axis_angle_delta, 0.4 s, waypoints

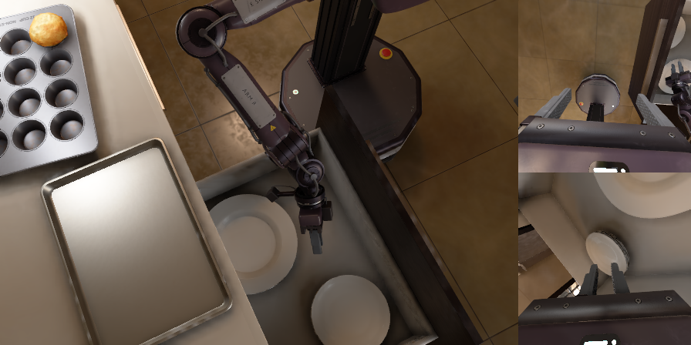R 501 -446 176, 68 -13 -72, -60 47 -65, 22. L 482 -40 592, 0 0 -100, 0 -100 0, 110. Camera 644 -656 1321, -30 13 -94, 43 90 -1

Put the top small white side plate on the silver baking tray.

right position: 5.2 1.7 -9.8; rotation: -0.55 -0.31 0.77 28.1
left position: 0.0 0.0 0.0
